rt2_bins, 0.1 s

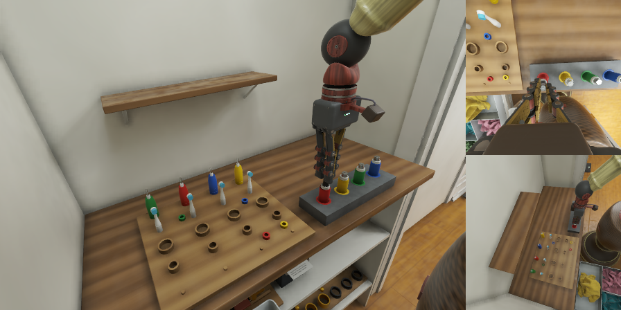R 438 53 124, -1 0 -100, -19 -98 1, 11. Base. Camera 220 510 432, 70 -54 -47, -64 -76 -7

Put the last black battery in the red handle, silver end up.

0 128 127 123 128 128 128 255 128 128 128
